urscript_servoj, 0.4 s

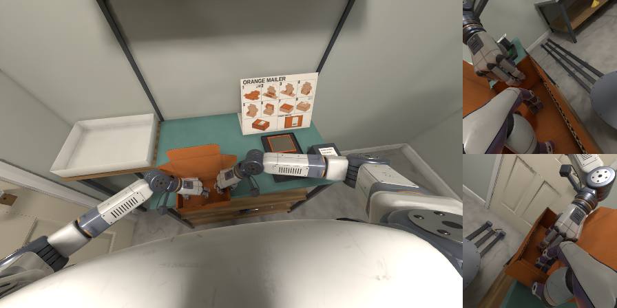R joints 42 39 -83 108 64 -45 -27, 357 -27 899, 0 0 -100, 0 100 0, 14, tips 16 34 122, 24 62 124, 6 63 123, -10 43 56, -22 42 51. L joints 19 44 -56 105 68 -54 -52, 356 111 867, 1 0 -100, 1 100 0, 58, tips 15 -10 124, 23 -85 125, 6 -82 125, -10 -40 65, -22 -40 59. Torso joints 870. Base. Head -9 57. Camera 117 -11 1568, 53 -8 -84, -15 -99 0
servoj([0.7313, 0.6746, -1.4460, 1.8805, 1.1114, -0.7858, -0.4754]) # right
rq_move(218) # right
set_thumb([0.016, 0.034, 0.122]) # right
set_index([0.024, 0.062, 0.124]) # right
set_middle([0.006, 0.063, 0.123]) # right
set_ring([-0.010, 0.043, 0.056]) # right
set_little([-0.022, 0.042, 0.051]) # right
servoj([0.3246, 0.7666, -0.9763, 1.8408, 1.1897, -0.9341, -0.9007]) # left
rq_move(101) # left
set_thumb([0.015, -0.010, 0.124]) # left
set_index([0.023, -0.085, 0.125]) # left
set_middle([0.006, -0.082, 0.125]) # left
set_ring([-0.010, -0.040, 0.065]) # left
set_little([-0.022, -0.040, 0.059]) # left
set_torso([0.870])
set_base([0.000, 0.000, 0.0000])
set_head([-0.1508, 1.0008])

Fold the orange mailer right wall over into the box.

servoj([0.7350, 0.6862, -1.4442, 1.8893, 1.1194, -0.7899, -0.4779]) # right
rq_move(255) # right
set_thumb([0.019, 0.062, 0.110]) # right
set_index([0.021, 0.047, 0.119]) # right
set_middle([0.006, 0.049, 0.117]) # right
set_little([-0.021, 0.042, 0.051]) # right
servoj([0.3181, 0.7605, -0.9863, 1.8173, 1.1863, -0.9310, -0.9168]) # left
rq_move(100) # left
set_thumb([0.015, -0.011, 0.125]) # left
set_index([0.024, -0.084, 0.125]) # left
set_middle([0.006, -0.083, 0.125]) # left
set_little([-0.021, -0.040, 0.059]) # left
set_torso([0.869])
set_base([0.000, 0.000, -0.0001])
set_head([-0.1497, 1.0004])
